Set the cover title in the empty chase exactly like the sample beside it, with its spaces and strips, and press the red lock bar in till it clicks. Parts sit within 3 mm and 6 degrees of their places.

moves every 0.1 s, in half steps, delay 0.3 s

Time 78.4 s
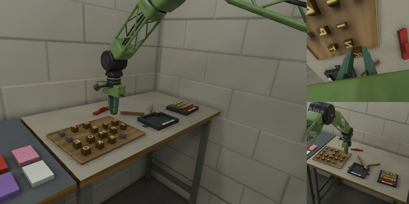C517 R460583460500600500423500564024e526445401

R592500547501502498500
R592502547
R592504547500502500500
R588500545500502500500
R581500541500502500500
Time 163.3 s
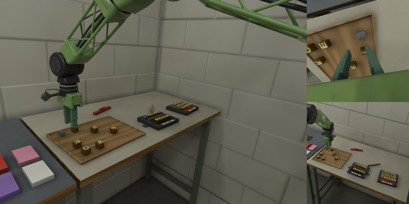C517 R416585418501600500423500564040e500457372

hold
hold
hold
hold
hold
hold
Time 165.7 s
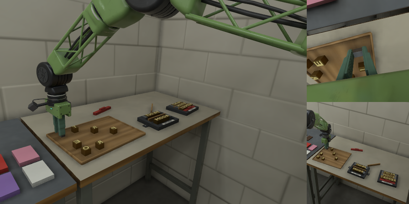C517 R411594416500600500423500563024e496466371

R531444515
R560460527
R584482538498502499500
R596496546
R597500544500502500500
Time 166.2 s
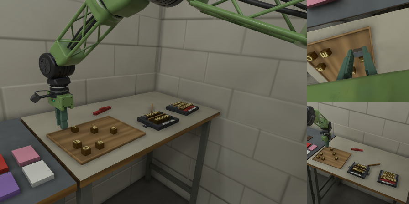C517 R415585417500600501423500563024e499457371

R598500542
R597502544
R594502545501502498500
R597502544
R597500544498502499500
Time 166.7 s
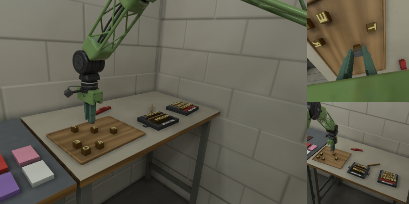C517 R443583430499600500424499565024e514440383

R597500544498502499500
R595502543
R595500543
R597500544500502500500
R597502544
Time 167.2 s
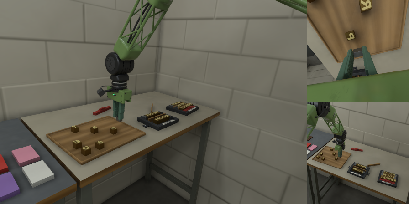C517 R470583442500600500425500566024e528432394

R593502543501502498500
R586500540
R564502528
R538502517500502500500
R516500508
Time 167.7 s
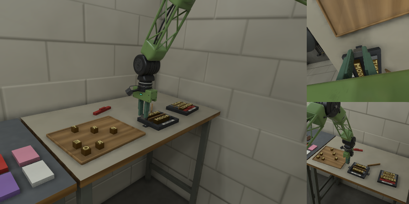C517 R496584454500600500426500567024e543426405

hold
R500500500
hold
hold
hold
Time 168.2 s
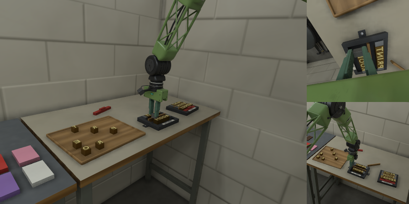C517 R503584458500600500426500568024e546426408

hold
R500510500
R502522501
R504524501
R505518504
R503514503
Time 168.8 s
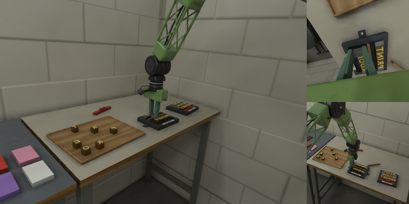C517 R504585458500600500426500568024e546426408

R499516502
R500518500
R500516500
R500512500
R500506500500500500510
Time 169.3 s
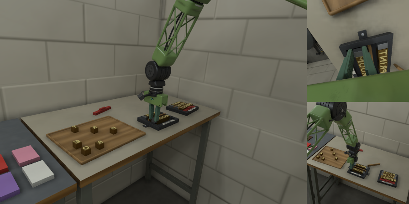C517 R504591458500600500426500568024e545431410

R500500500500500500504
hold
hold
hold
hold
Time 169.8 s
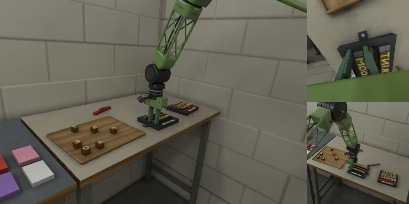C517 R504593458500600500426500568029e544432411

R501488498
R499474502500498500500
R499458515500492500500
R500456532500486500500
R499470557500480500500
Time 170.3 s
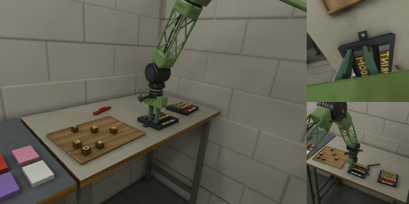C517 R504590458500600500426500567028e545430410

R495490581500472500496
R495506595500470500500
R495510595500470500500
R496510596502470501500
R495512595502470501500
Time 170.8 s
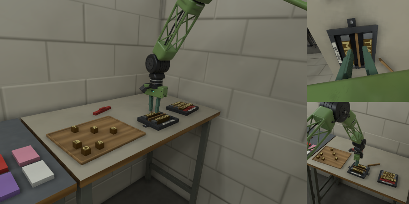C517 R503584476500600500413500550024e549434416

R496512596500470500500
R496512596500470500500
R494512591502470501500
R495510581502470501500
R498506561502476501500
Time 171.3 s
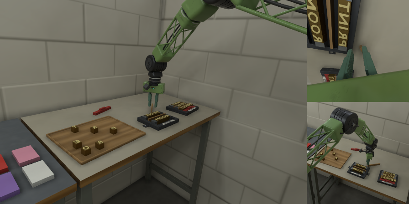C517 R502587502501600499403501522024e553452428

R498504537502484501500
R499500516502492501500
hold
hold
hold
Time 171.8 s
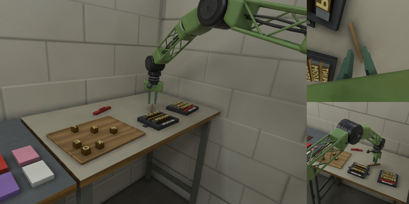C517 R501588517500600500400500503024e554465433

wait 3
R501506496
R500514494
R501522492
R503526492
R501526496
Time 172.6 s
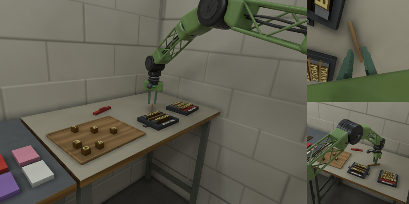C517 R501589516500600501400500503024e554465433

R501524498
R500516500
R500506500
hold
R500500500500500500476
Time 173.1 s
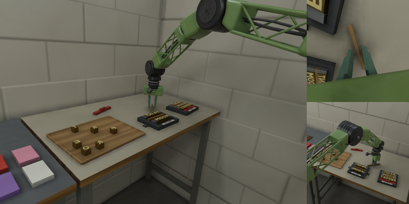C517 R502596515500600501400500503024e553468434

R500500500
hold
hold
hold
hold
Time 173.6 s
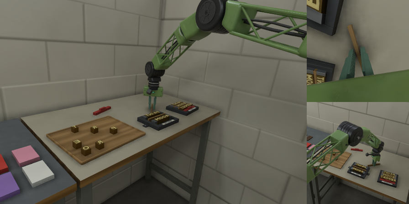C517 R502596515500600501400500503007e553468434

hold
hold
R500488500
R500474500
R501454498
R503444492500502500500
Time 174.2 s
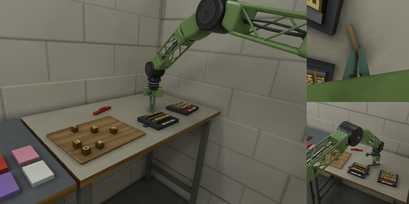C517 R502596515500600501400500503007e553468434

R510454470498508499500
R518472447498516499500
R525490428500526500500
R529498415500534500500
R531502409498536499500
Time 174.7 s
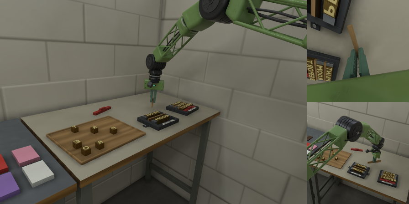C517 R503585510500600500400500508007e555453430

R529504410498536499500
R531504411498536499500
R531502411500536500500
R529502417500536500500
R526502424498534499500
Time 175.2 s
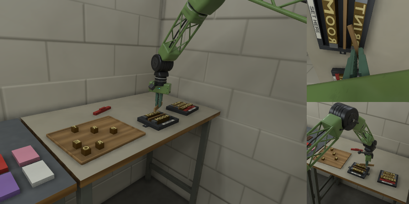C517 R511585487500600500408500539007e556435421

R519504445498528499500
R511502468498520499500
R505502485498510499500
hold
R500500500
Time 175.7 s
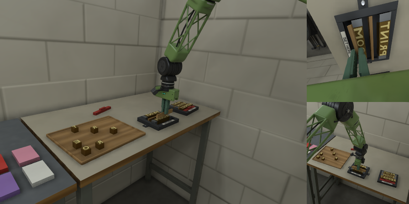C517 R518585467500600500424500565007e556426415

hold
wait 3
R498512499
R497524497
R496526499
R497518503
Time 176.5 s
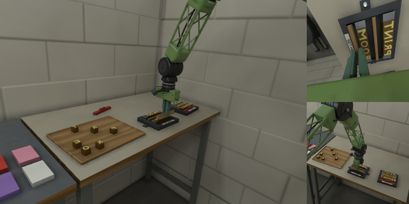C517 R518586466500600500426500567007e555426415

R493510508
R488504511
R484500516
R481500519
R479502518
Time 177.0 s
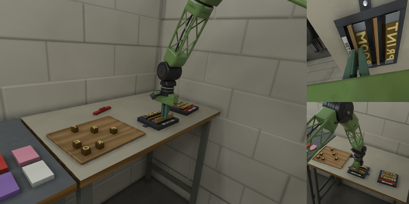C517 R517591467500600500426501567007e553430417

R480500516
R485500512
R491500507
R496500505
R499500502
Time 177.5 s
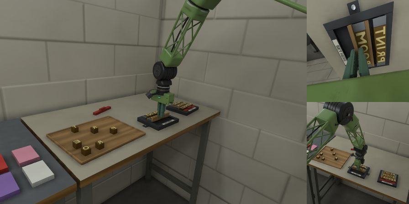C517 R512591471500600500426500567007e552434417

R506498494499500502500
R514496484497500503500
R514496484497500503500
R507500492496500505500
R503504497495500502500
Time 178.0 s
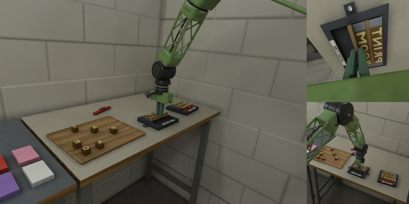C517 R512591471499600499426500567007e553433417

R503506499495500502500
R502506501
R503504503500500500500
R501506503503500497500
R499510502506500494500
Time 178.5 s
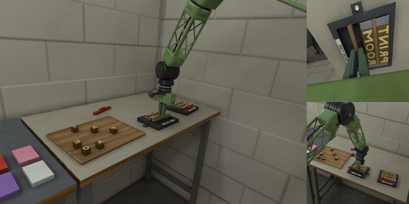C517 R514591469496600495426501567007e554433419

R498512499506500494500
R500510500506500496500
R500506500
R501504498500500500510
R501502498500500500506
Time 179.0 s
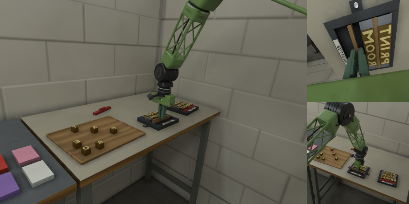C517 R514594470500600499426501567007e552434418

hold
hold
hold
hold
R501486503
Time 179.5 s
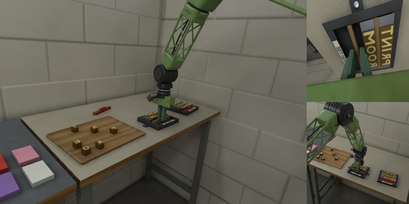C517 R514594469501600500426500567013e552435418

R503474503
R507478498
R509490493500500500494
R513498486
R518504485
R512516489
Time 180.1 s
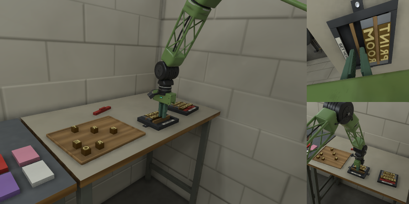C517 R515590469501600500426500567009e553431417

R506524496
R501526498
R497524501
R494516506
R490506509
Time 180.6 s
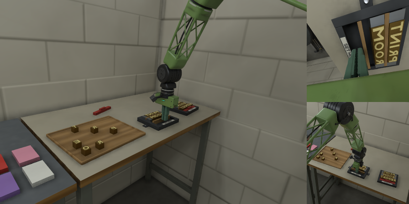C517 R518595467501600500426500567003e553433418

R488500511
R488502511
R490502509
hold
R499498502
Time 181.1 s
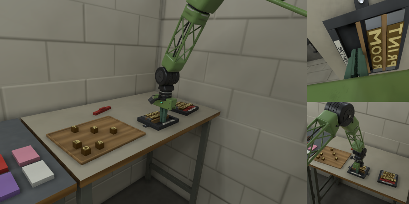C517 R516597469501600500426500567003e552435419

R501496498
R501498498
hold
hold
R500486500
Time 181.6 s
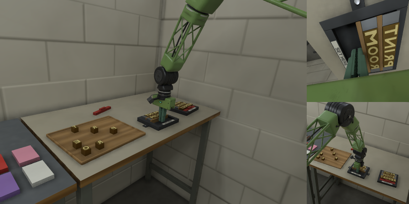C517 R515596469501600500426500567003e552436419

R498468499
R491450495
R479442488
R452456473
R427478460500500500536
R412496455
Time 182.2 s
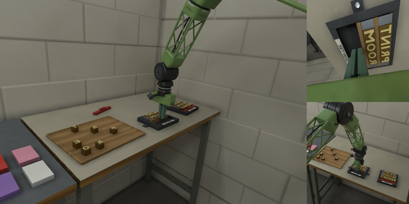C517 R513588469500600500426500567003e552429415

R411500452
R409502452
R409504450
R409504450
R411504450
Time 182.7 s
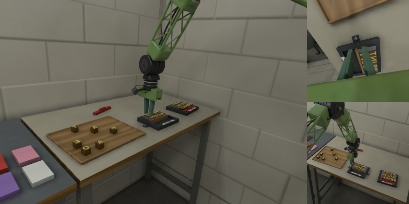C517 R492584457501600500426500567036e539430404

R409504452
R409502452
R411502450
R411504450
R413504453
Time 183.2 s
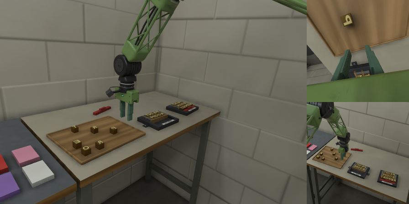C517 R467585443501600500426500567039e524436392

R419502457
R441502469
R464502481
R484500490
hold
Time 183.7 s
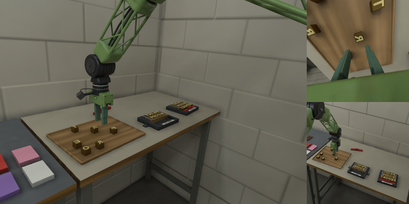C517 R444586431501600500426500567039e512443382

hold
hold
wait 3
R500514500500494500500
R500530500500490500500
R499536502500492500500
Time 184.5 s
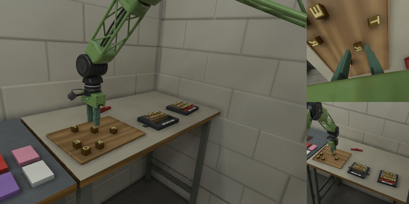C517 R441586429501600500426500567039e511444381

R500530500500496500500
R500518500
R500510500
hold
hold
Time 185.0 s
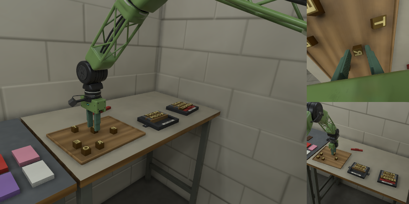C517 R440592429501600500422500563039e509449383

R500500500500498500473
hold
hold
hold
hold
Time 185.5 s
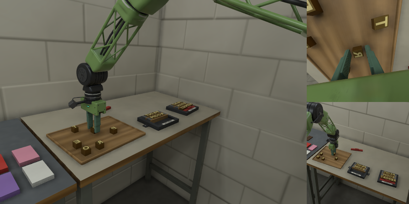C517 R440594429501600500422500562033e509450383

hold
hold
hold
R500486500
R502470501
R513452506
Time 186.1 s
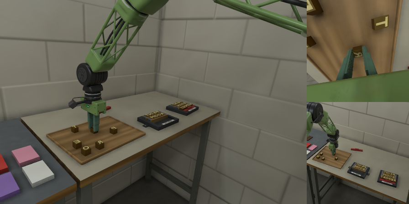C517 R440594429500600500422500562024e509450383

R528444516500502500500
R555458530
R579482542500502500500
R587496549
R591498550498502499500
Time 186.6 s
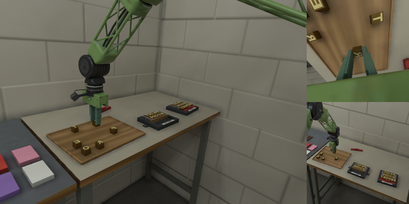C517 R445583431500600501422500563024e515439384

R591500550
R591504550500502500500
R589502550
R591500548501502498500
R591502550
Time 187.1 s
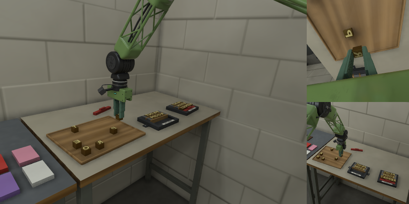C517 R470583445500600500423500564024e529432396

R589502550500502500500
R591502550500502500500
R591500550500502500500
R591502550500502500500
R589500550500502500500
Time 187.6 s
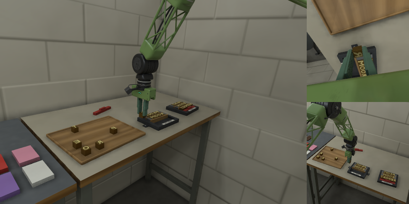C517 R495583459500600500425500566024e544428407

R586500546501502498500
R581502543501502498500
R558502533
R537500521500502500500
R516500508
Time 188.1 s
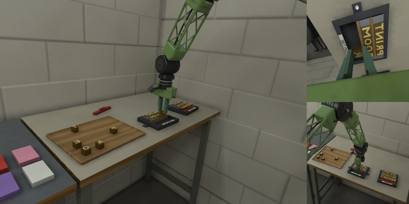C517 R519584472500600500426500567024e559426418

hold
hold
hold
hold
hold
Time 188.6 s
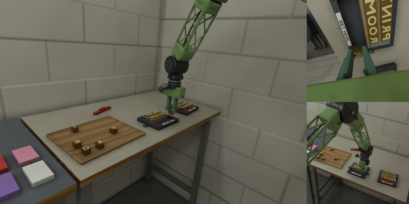C517 R526584476500600500426500568024e562426420

hold
R500512500
R502524501
R501532503
R501530503
R501524503
R501518503
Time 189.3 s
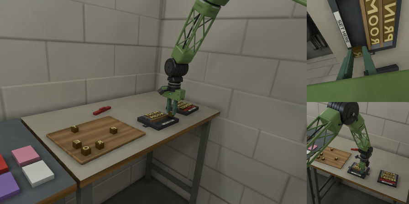C517 R527589476500600500426500568024e561430422

R502508501
R502504501500500500510
R500500500500500500504
hold
R500500500
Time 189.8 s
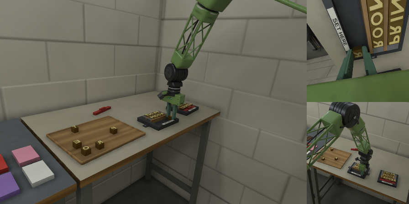C517 R527593477500600500426500568026e561433423

hold
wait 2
R500486500
R498470499
R487454489
R471452475501498498500
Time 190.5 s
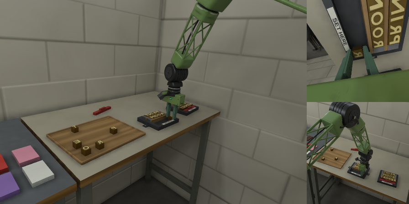C517 R527593477500600500426500568028e561432423

R446468454
R428488439500498500511
R424502433
R424502433500498500500
R421502435500496500500
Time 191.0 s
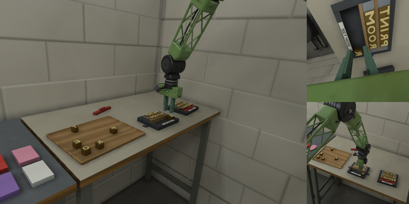C517 R518583469501600501426500567028e555425414

R419504434
R422504433499498502500
R422502433499498502500
R423502435
R421504435500498500500
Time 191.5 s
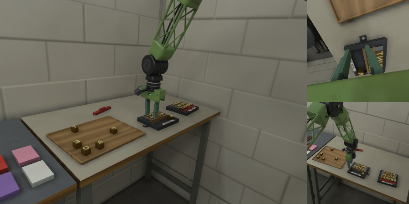C517 R496583451501600501424500565039e540425401

R422504433
R422504433500498500500
R424502433500496500500
R424502433
R421502435499498502500
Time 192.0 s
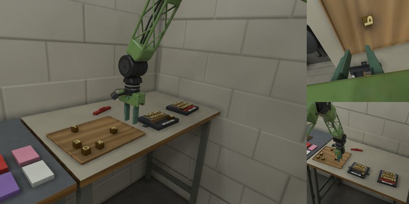C517 R474584432501600501423500564039e525428388

R421504435
R424504433498498499500
R422504433
R424504438499498502500
R431502442
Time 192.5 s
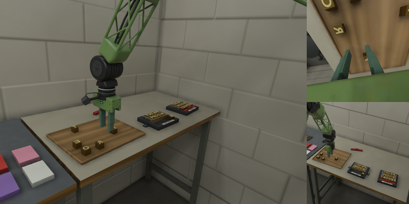C517 R453585414500600500422500562039e512432374

R449500457500498500500
R469502472500498500500
R486502487
hold
hold
